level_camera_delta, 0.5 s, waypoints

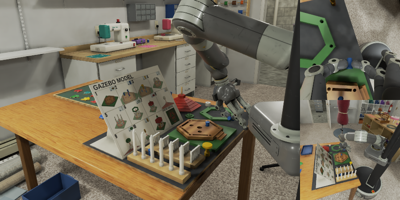R 354 473 1070, 31 95 2, 48 -14 -87, 8, tips 0 -17 158, 30 99 174, 0 14 160, -30 99 174. Base. Camera 527, -1 33 94, 100 4 0

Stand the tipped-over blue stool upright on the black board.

R512498498482496539492t500505497i500495502m500492496r500495502 B500500500
